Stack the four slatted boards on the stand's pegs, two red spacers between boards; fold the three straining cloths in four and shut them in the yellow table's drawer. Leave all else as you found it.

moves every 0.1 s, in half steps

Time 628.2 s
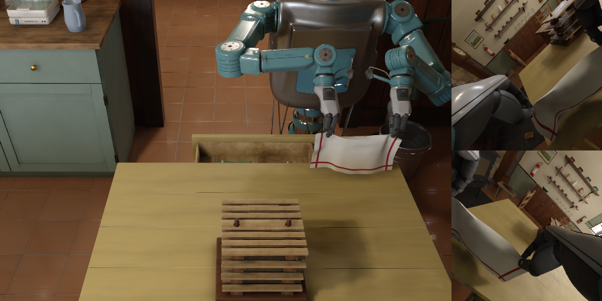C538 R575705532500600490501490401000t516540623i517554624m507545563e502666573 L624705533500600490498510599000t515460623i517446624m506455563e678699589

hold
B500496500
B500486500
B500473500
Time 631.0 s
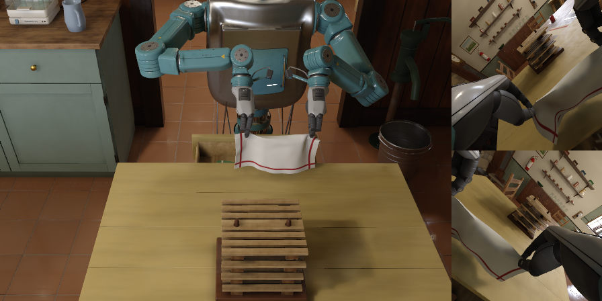C538 R514705531499600490501490400000t515540623i517553624m507545563e441666572 L563705531500600490499510600000t515460623i517446624m506455563e618699587

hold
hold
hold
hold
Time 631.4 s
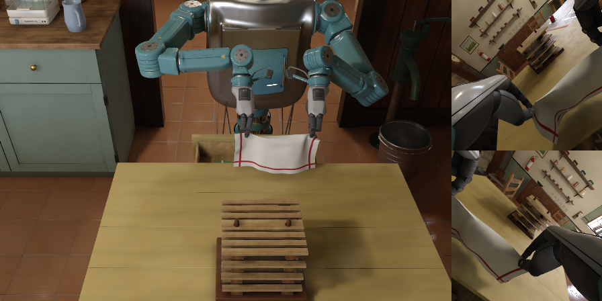C538 R514705531499600490501490400000t515540623i517553624m507545563e441666572 L563705531500600490499510599000t515460623i517446623m506455563e618699587

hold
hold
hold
R498500510496500500500 L498500510496500500500
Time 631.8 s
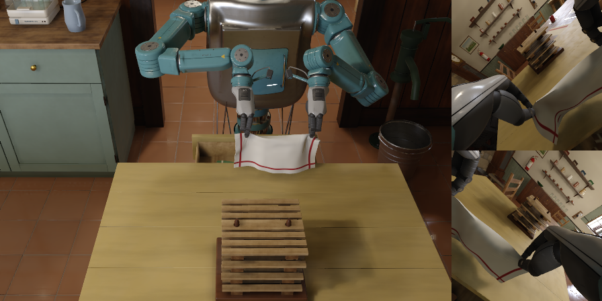C538 R514705531499600490501490400000t515540623i517553624m507545563e441666572 L563705531500600490499510599000t515460623i517446623m506455563e618699587

R497500523492500499500 L497500523491500501500
R495500533490500498500 L495502533489500500500
R494502536489498500500 L494502536489500500500
R494502534491500501500 L494502534492500499500
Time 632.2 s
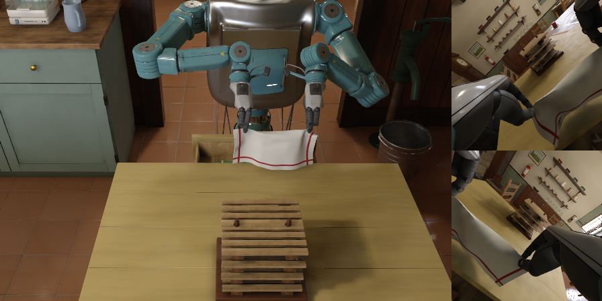C538 R513705538500598482502482402000t516540623i517553624m507545563e439667573 L562705538500598482499518598000t515460623i517446624m506455563e619702590

R497504529494500500500 L496506531494500500500
R497510523 L498510525
R499516519 L499516519
R499526513504500502500 L499526513504500500500
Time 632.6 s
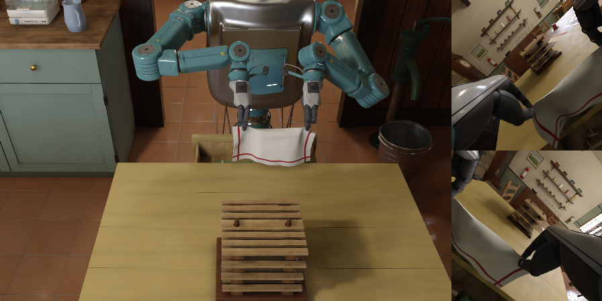C538 R512708543500598480501480402000t516540623i517553624m507545563e438669573 L561708543500598480499520598000t515460623i517446624m506455563e620705592

R500530506506500500500 L500532506509500499500
R501524492511500500500e500502500 L499524491511500500500
R501514477513500501500 L499512476513500501500
R501506466515500500500 L501506466515500500500
